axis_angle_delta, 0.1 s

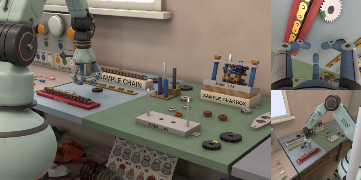R 416 184 62, 0 0 -100, 100 1 0, 32, tips 0 -24 133, 21 12 132, -21 12 132. Base. Camera -635 -969 480, 73 62 -28, 64 -77 -1

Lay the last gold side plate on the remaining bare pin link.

position: 4.5 2.1 -0.2; rotation: 0.00 0.00 1.00 1.5; thumb: 0.0 0.0 0.1; index: 0.0 0.0 0.0; middle: 0.0 0.0 0.0
base: 0.0 0.0 0.0
